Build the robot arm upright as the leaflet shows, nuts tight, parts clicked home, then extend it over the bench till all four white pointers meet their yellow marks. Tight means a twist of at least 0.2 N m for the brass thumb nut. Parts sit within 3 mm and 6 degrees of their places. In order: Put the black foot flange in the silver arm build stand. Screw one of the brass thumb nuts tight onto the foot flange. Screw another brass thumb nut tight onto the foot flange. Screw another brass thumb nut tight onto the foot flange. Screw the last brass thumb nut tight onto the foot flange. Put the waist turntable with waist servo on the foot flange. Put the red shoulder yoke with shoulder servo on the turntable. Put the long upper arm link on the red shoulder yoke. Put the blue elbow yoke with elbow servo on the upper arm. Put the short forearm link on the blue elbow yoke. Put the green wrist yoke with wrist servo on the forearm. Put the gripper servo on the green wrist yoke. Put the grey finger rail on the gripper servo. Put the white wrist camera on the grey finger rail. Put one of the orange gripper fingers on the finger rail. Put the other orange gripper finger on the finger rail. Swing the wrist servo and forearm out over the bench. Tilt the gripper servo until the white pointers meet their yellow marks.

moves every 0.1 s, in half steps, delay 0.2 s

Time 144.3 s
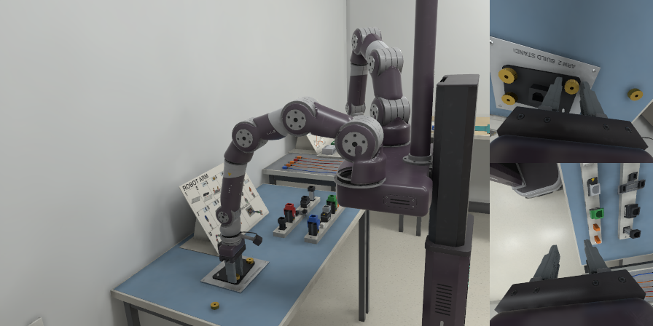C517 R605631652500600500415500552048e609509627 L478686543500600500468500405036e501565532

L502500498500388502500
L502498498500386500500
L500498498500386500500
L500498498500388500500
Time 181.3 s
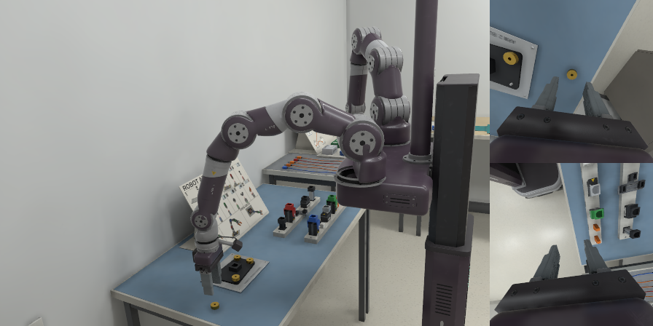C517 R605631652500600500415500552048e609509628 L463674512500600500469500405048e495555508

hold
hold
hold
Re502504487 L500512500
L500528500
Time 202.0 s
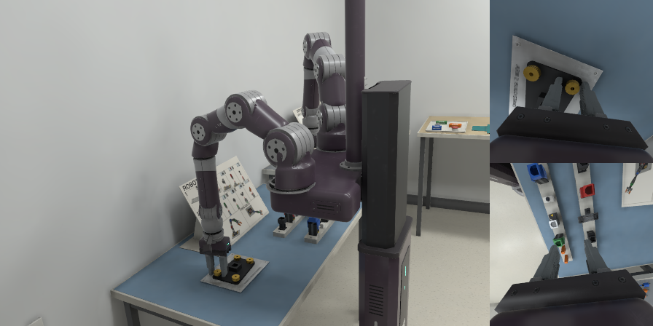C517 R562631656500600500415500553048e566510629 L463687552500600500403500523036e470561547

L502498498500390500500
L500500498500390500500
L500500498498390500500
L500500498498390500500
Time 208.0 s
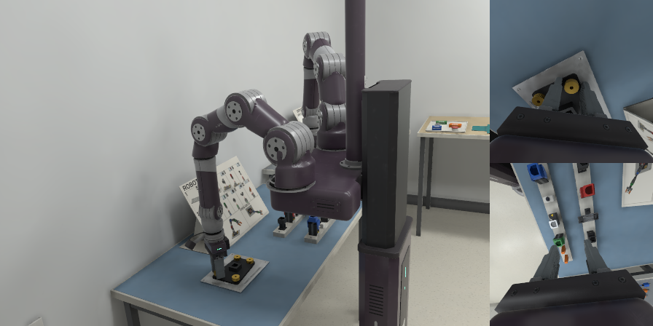C517 R562631656500600500415500553048e565509630 L463687552500600500452500588036e470561547

L500498498498388500500
L500498498498388500500
L502500498500390500500
L502500498500388500500
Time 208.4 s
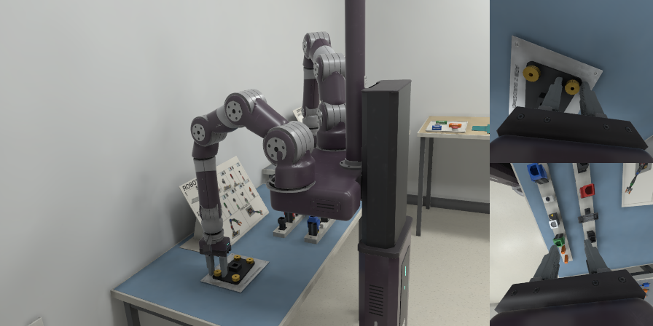C517 R562631656500600500415500553048e565509630 L463687552500600500403500523036e470561547

L502498498500388500500
L502498498500388500500
L500498498500388500500
L499500496498390500500e500502500
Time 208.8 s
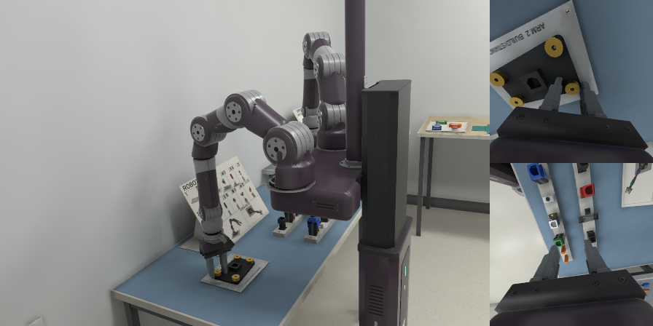C517 R561631656500600500415500553048e565509630 L463687552500600500412500452036e470561547

L502500498500390500500
L502498498500390502500
L502498498500388500500
L500500498500388500500
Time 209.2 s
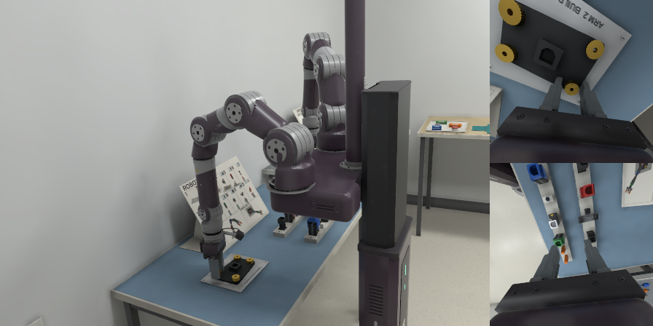C517 R561631656500600500415500553048e565510629 L463687552500600500487500401036e470562547

L500498498500392500500
L502498498500394500500
L500498500500392500500
L500500498500390500500
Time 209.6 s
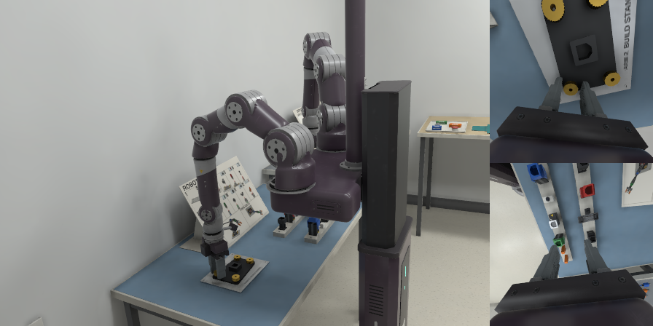C517 R561631656500600500415500553048e565510630 L463687552500600500565500424036e470562546

L500500498498390502500
L500498498498388502500
L502498498500390500500
L502498498500394500500
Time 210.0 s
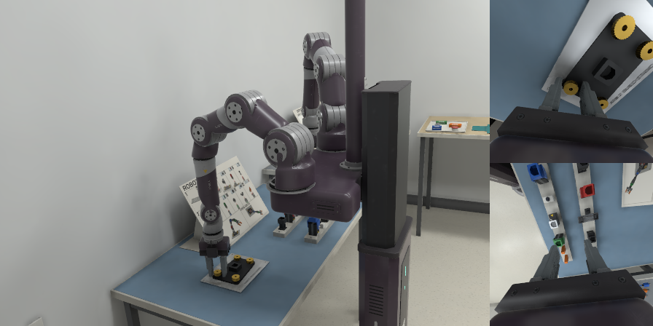C517 R561631656500600500415500553048e565510630 L463687552500600500600500496036e470562547

L502498498500430500500
hold
hold
hold
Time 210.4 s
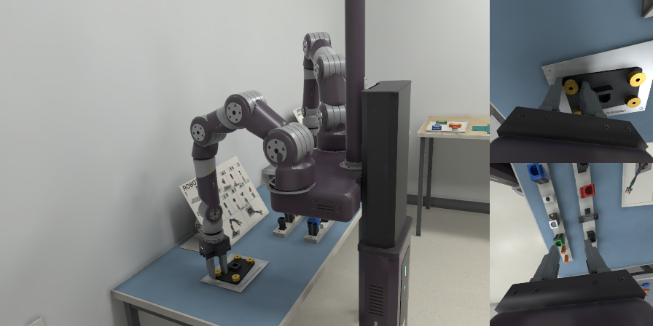C517 R561631656500600500415500553048e565510630 L463687552500600500578500562036e470561546

L500500498500548502471
L500500498500594500500
L500498500500610500500
L502498500502612500500
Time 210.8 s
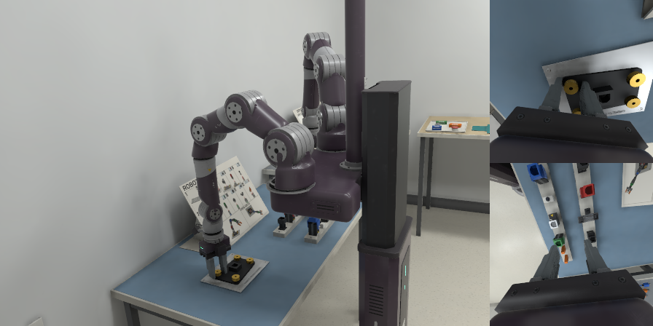C517 R561631656500600500415500553048e565510630 L463687552500600500585500553028e470562546

L502498500502612498500
L502498500502612498500
L504498499502612500500
L504498499500612500500
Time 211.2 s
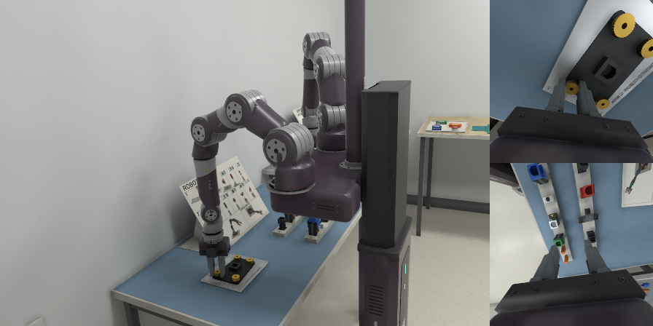C517 R561631656500600500415500553048e565510630 L463687552500600500596500473024e470562546

L502498500500612500500
L502498500500610498500
L502498500500610498500
L502498500500610498500
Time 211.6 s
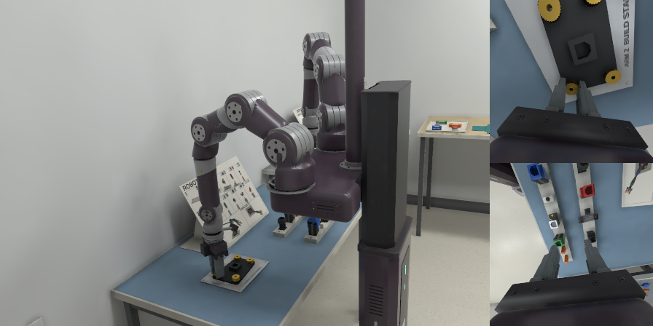C517 R561631656500600500415500553048e566510629 L463687552499600500544501410023e471562546

L504498499500608500500
L504498499502610500500
L504498499502612500500
L504498499502612500500
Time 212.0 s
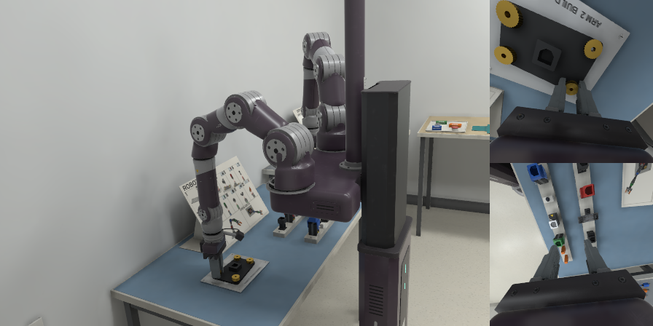C517 R561631656500600500415500553048e565510630 L463687552500600500464500407023e471562546

L504500499502612500500
L504500499502612500500
L504500501502612500500
L504500501502612498500
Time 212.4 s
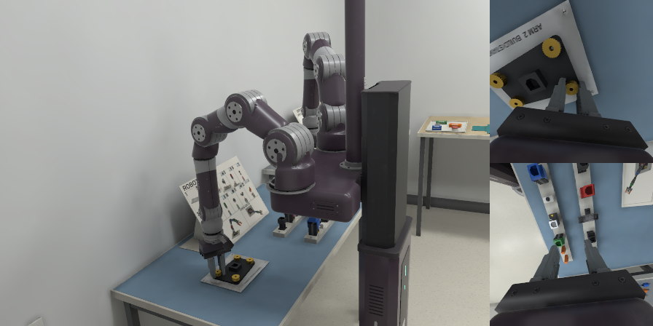C517 R561631656500600500415500553048e565510630 L463687552500600500407500463023e471562546

L504500501502614498500
L504500501502614500500
L504500501502610500500
L506500499502612498500
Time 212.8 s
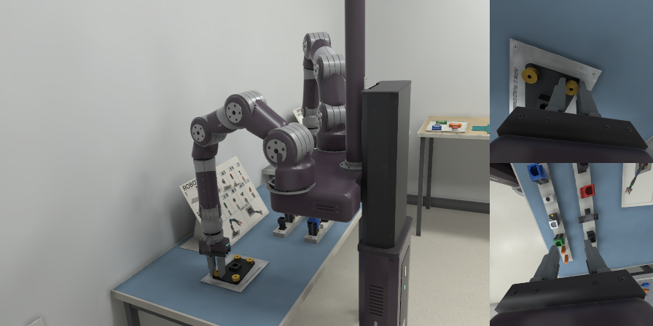C517 R561631656500600500415500553048e565510630 L463687552500600500411500546023e470562546

L506500499502610498500
L506500499502612498500
L506500499502612498500
L506500499502608498500
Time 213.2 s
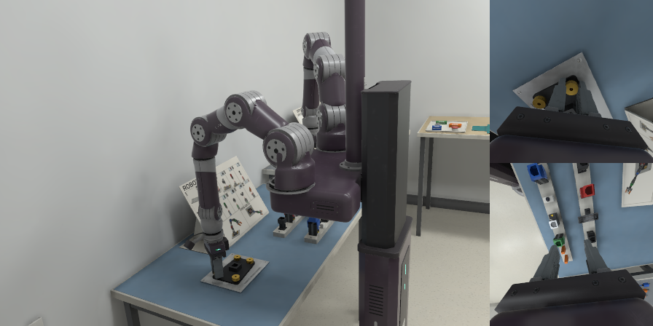C517 R561631656500600500415500553048e565510630 L463688552499600500474500597023e470562546

L506500499502570498500
hold
L506500499502504498500
hold
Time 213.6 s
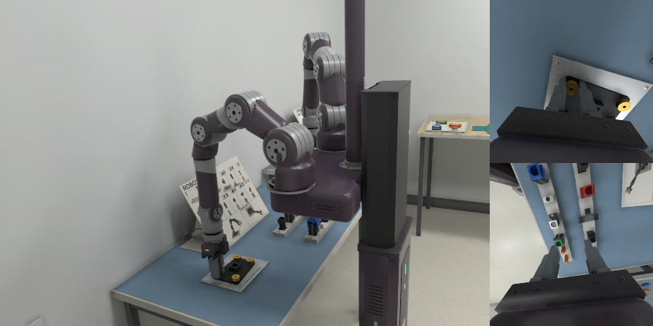C517 R561631656500600500415500553048e566510630 L462688552499600500543501590023e470562547

L506500499502494498513
L506500499502458498500
L506500499502418500500
L502498500500396500500
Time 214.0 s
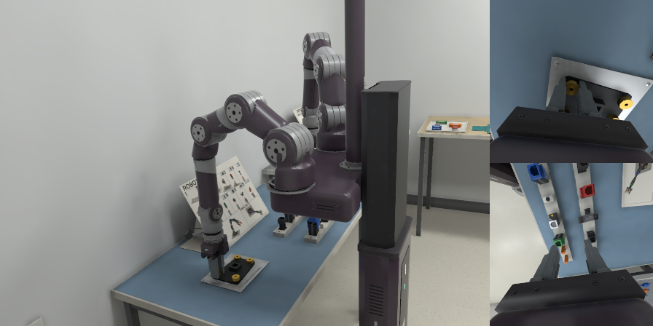C517 R561631656500600500415500553048e565510630 L462688552499600500545501589023e470562547

L500498498500392500500
L502500498500394500500
L500498498500396500500
L502498498500394500500
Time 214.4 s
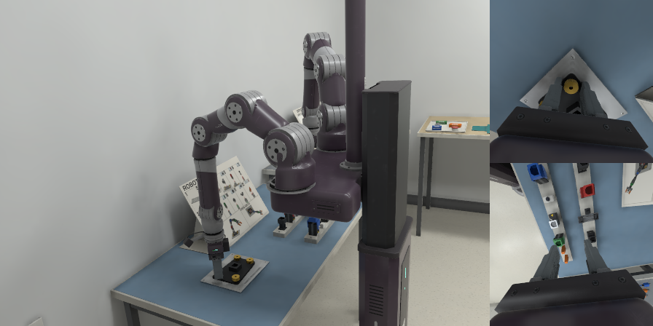C517 R562631656500600500415500553048e566510630 L463688552500600500478500597036e470562546

L502498498498394500500
L502498498498394500500
L502500498500396500500
L500500498500396500500
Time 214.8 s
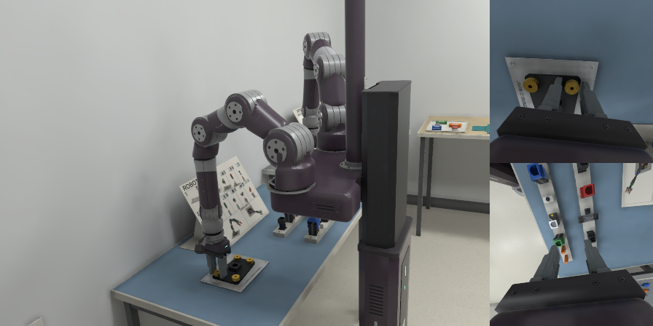C517 R562631656500600500415500553048e565510630 L463687552500600500415500552036e471562546

L500500498500396500500
L500498498500394500500
L502498498500394500500
L502498498500394500500
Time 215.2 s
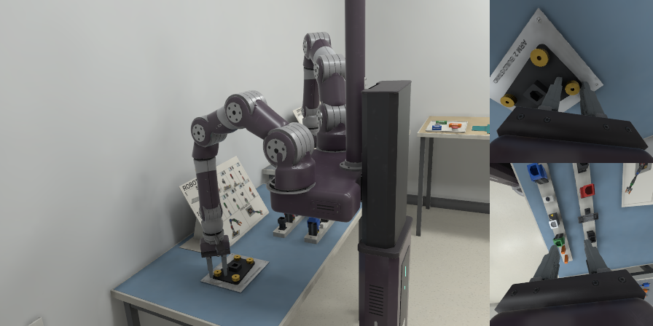C517 R561631656500600500415500553048e565510630 L463688552500600500403500477036e470562547

L500498498500398500500e502502500
L501500496500402500500
L501500496500408500500
L502498498500406500500
